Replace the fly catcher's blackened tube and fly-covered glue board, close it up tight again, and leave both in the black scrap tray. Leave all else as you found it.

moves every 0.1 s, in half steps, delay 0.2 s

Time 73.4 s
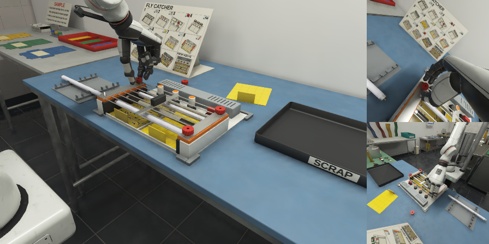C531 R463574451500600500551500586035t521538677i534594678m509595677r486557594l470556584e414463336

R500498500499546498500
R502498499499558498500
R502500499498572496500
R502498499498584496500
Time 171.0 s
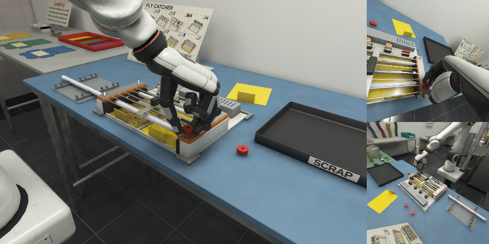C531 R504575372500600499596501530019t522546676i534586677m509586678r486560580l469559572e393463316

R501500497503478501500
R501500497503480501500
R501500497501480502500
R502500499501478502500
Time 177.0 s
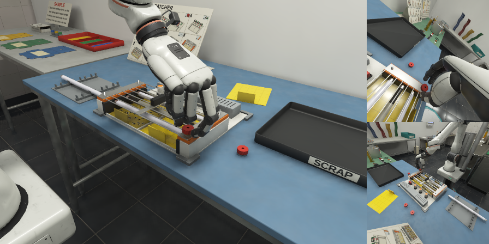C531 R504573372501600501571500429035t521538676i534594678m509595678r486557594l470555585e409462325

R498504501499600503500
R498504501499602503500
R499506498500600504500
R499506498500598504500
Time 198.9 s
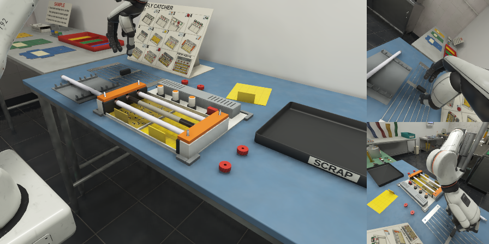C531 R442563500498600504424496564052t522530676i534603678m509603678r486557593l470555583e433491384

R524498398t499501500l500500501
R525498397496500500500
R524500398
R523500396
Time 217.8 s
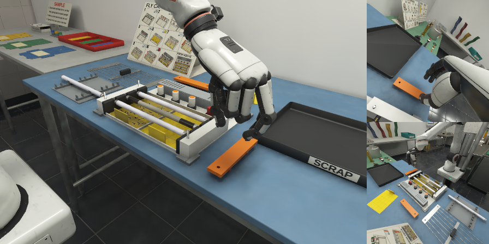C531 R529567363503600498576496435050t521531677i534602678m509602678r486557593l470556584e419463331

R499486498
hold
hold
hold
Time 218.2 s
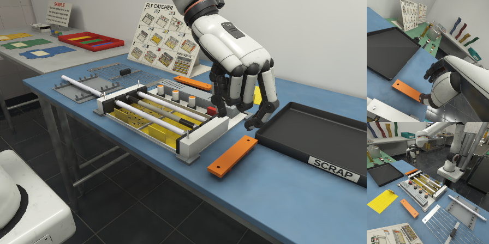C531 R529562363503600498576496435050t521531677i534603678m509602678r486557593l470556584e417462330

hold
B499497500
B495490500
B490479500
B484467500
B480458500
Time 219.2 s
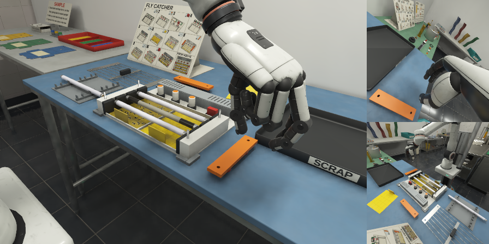C531 R538562344503600497576496435050t521531677i534603678m509602678r486557593l470556584e426462311

B474445500
B476450500
B479456500
B484466500
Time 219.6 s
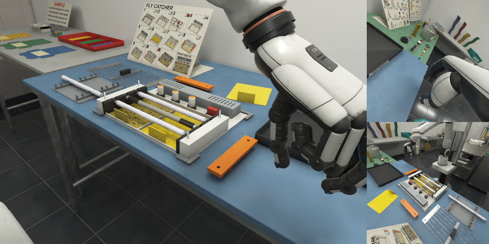C531 R549562319503600498576496435050t521531677i534603678m509602678r486557593l470556584e438462286

B489476500
B494487500
hold
hold
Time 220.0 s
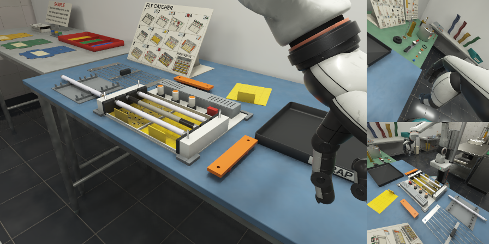C531 R557562303503600498576496435050t521531677i534603678m509602678r486557593l470556584e445462270

hold
hold
R492500511500494500500t500504500i500496500m500498501
R481500527499488498500t500509500i500491500m500492501
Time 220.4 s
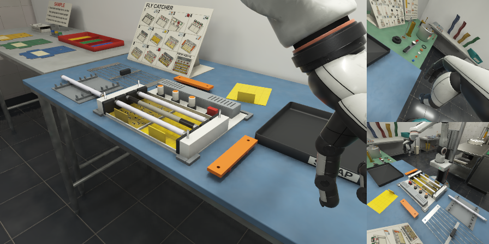C531 R557562303503600498576496435050t521531677i534603678m509602678r486557593l470556584e445462269

R464498550499480498500t500513500i500487500m500488500
R451498568499472498500t500512500i500487500m500487500
R442500582498466496500t500504499i499497499m500497499
R440500586498464496500i500497500m500498500
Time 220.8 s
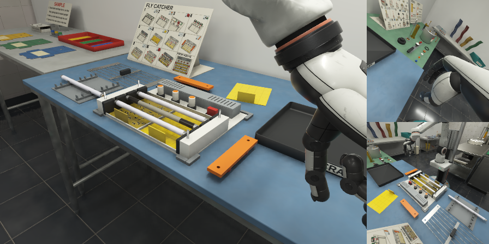C531 R553562309504600497582495442033t521539677i534594678m509594679r486557593l470556584e443462268

R440500586501464497500t500501499i500498499m500498499
R439502588502462499500t501508499i500494499m500494499r500500498l500500498
R440502586502462499500t500500501i500499500m500498500r500500501l500500501
R438500587502462499500t500499500r500500501l500500501
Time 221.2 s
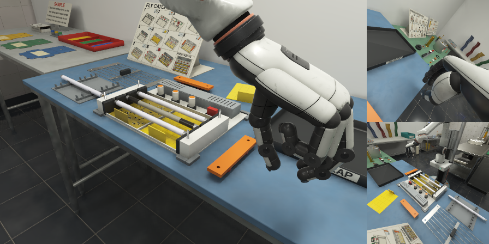C531 R540562327508600496594491466022t521544676i534587678m509588678r486557593l470556584e438462265

R440500586502464499500t500505499i499497500m500497499r500500499l500500499
R441500587502464499500t500501500i500501500m500501500r499500500l501500500
R440502586504464498500i500501500m500501500
R440500586504462498500m500502501r500500501l500500501
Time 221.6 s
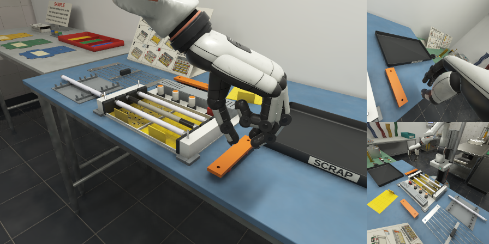C531 R527562347512599498599488493016t522548676i534585678m509585678r486557593l470556584e437462264

R440500586504462500500
R441500587504462500500
R441502587504462498500
R441500587504462498500
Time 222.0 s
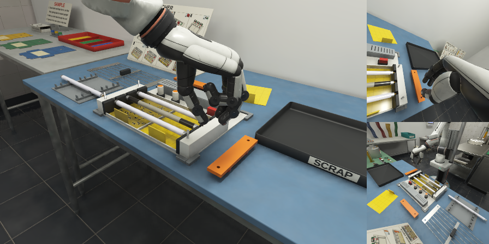C531 R514562366514599502597486520017t522548676i534586678m509586678r486557594l470556585e437462266

R442500585504462500500
R442500585504462500500
R441500587506462499500
R442502585506464499500
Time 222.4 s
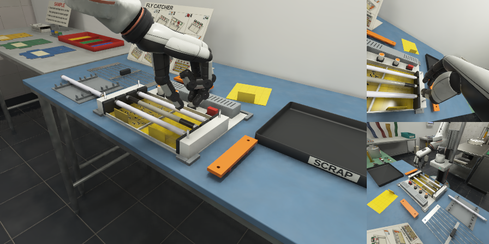C531 R501563385515599506587483546017t522547676i534586678m509586678r486557594l469556585e438462271

R443510584506464499500
R449522576504466500500
R466544551504478500500
R485560522505490502500
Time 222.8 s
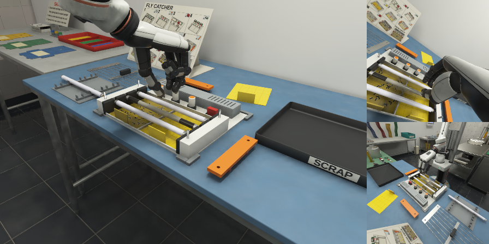C531 R488564404515598512571481568017t522547676i534586678m509586678r486557594l469556585e440463279

R496552505504496503500
R502530499
R503514496
hold
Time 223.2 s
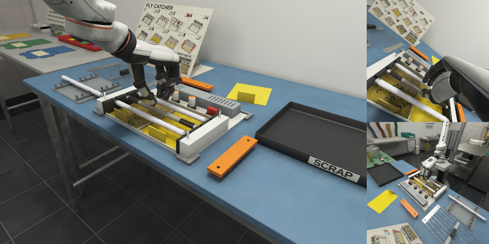C531 R483575412513598515563480575017t522547676i534586678m509586678r486557594l469556585e441465287

hold
hold
hold
hold
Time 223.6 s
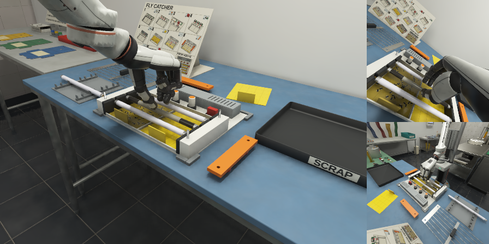C531 R483577412513598515563480575017t522547676i534586678m509586678r486557594l469556585e441465288

hold
R502496499
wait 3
R499508498502500499500
R499518498
R498522496
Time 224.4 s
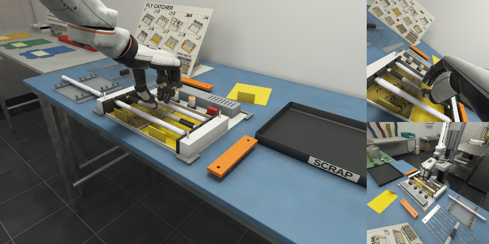C531 R483577412513598516563480575017t522547676i534586678m509586678r486557594l469556585e441466288

R499520498
R501520497
R501518497499500498500
hold
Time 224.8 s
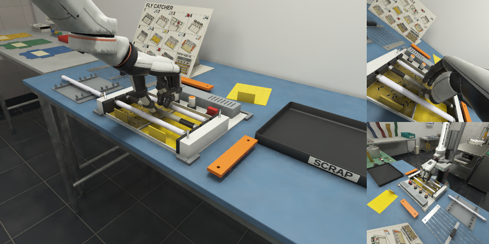C531 R483581412513598516563479575017t522547676i534586678m509586678r486557594l469556585e442466291

hold
R501498497
hold
Rt500502500i500498500m500497500
R501502497t500505500i500496500m500495500
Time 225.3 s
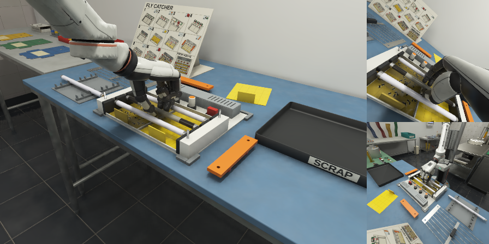C531 R483584412514598516563479575017t522547676i534586678m509586678r486557594l469556585e442467292

R501504497i500495500m500495500
Rt500499500i500495500m500499500
R501502497t501515495i499494497m500493496r500500498l501500498
Rt503530488i497487494m499486492r500500496l501500496
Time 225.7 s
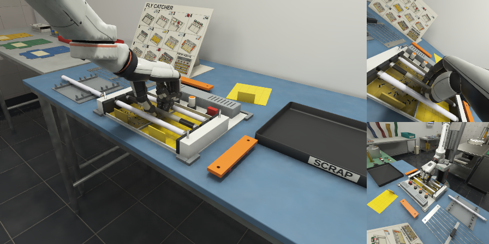C531 R483584412514598516563479575013t521549677i534583678m509583679r486557594l469556585e442467293

Rt505542481i496481492m499480490r500500496
R501496497r500500496l501501496
R501490497r500500496l501501496
R501484497r500500496
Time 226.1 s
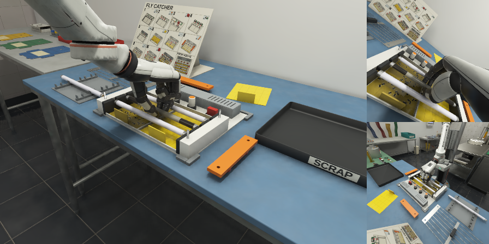C531 R483585412514598516563479575009t522551676i533582677m510582677r486557590l470556581e442467293

R499478498t504539482i496481492m497481490r500501496l500501497
R501476497r500501496l500501497
R501480497
R501480497r499501497l500501497
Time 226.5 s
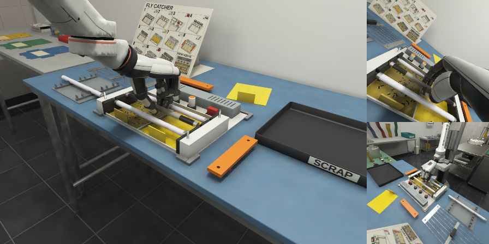C531 R483582412514598516563479575009t522552676i533582678m510582678r486557584l470557576e442466291

R501482497
R502484499
R502484499r500502498l500501499
hold
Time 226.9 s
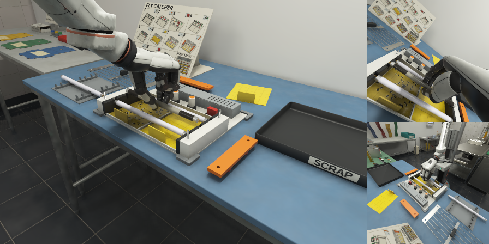C531 R483578412514598516563479575009t522552676i533582678m510582677r486558581l469559573e441466289

hold
hold
R499484498
R501466497
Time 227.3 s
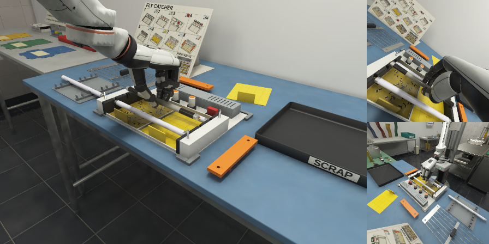C531 R483577412514598516563479575009t522552676i533582678m510582677r486560580l469560572e441465288

R512442493
R528432485499500503500
R556446474497500504500
R583474464496500505500
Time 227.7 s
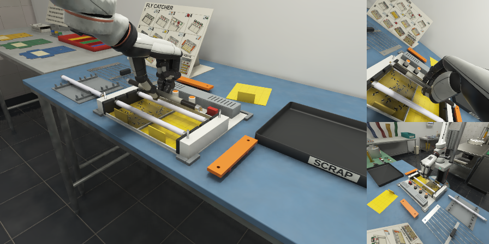C531 R485568411514598516563479575009t522552676i533582678m510582677r486560580l469560572e441465285

R598492458494500506500
R599494457496500505500
R598496458495500503500
R593498458495500503500
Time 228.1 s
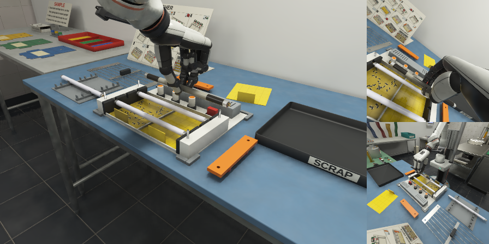C531 R503563404510599512564484575009t522552676i533582678m510582677r486560580l469560572e443464280

R591498459495500503500
R595498457495500503500
R595498457495500503500
R597498456495500503500
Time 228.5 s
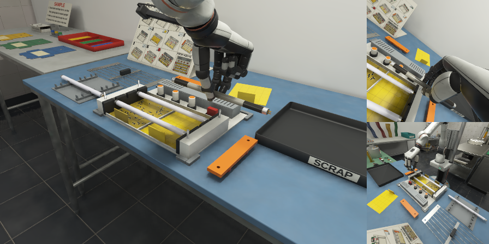C531 R523563395507599509564489576009t522552676i533582678m510582677r486560580l469560572e447464281

R599498457495500503500
R598498458495500503500
R597498456495502503500
R598498455496502502500
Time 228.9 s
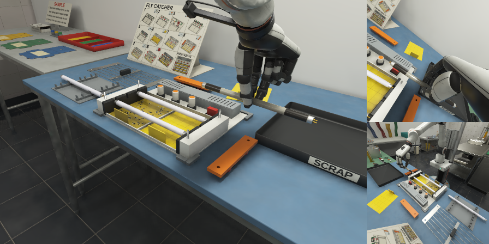C531 R545563385503600505564494577009t522552676i533582678m510582677r486560580l469560572e456466284

R599498457496500502500
R598498458495500503500
R598498458495500503500
R595500457495502503500
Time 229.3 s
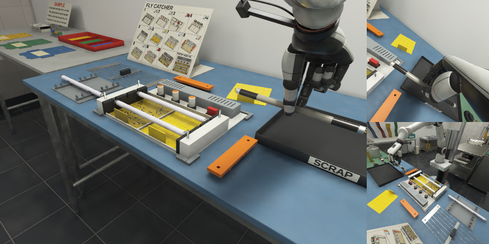C531 R566563376500600501564499577009t522552676i533582678m510582677r486560580l469560572e467471287

R590514460496502502500
R579532465496500502500
R549550477
R519560489
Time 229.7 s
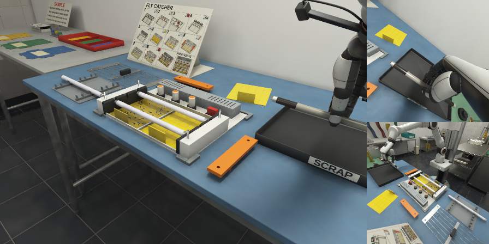C531 R587565367497600497564504576009t522552676i533582678m510582677r486560580l469560572e482479290

R501548497
R496528500
R496512500
hold
